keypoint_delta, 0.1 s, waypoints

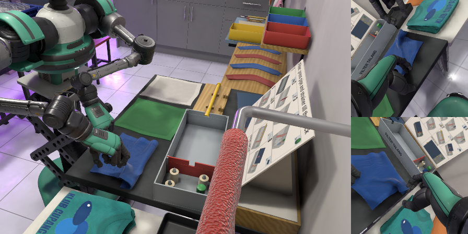R -165 571 584, -1 100 1, 99 1 17, 40, tips 14 19 125, 24 74 125, 7 74 125, -9 40 66, -21 39 60. L -248 645 766, -7 100 6, -72 -10 69, 41, tips 15 -19 125, 23 -76 125, 6 -74 125, -10 -40 66, -21 -39 59. Base. Camera 664, 3 57 82, 100 -4 0

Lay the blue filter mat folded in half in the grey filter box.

R500500500504500501496499499t500501500i500500500m500499500r500500500l500500500 L499502500504499498497499504t500500500i500506499m500499500r500500500l500500500 B500500500
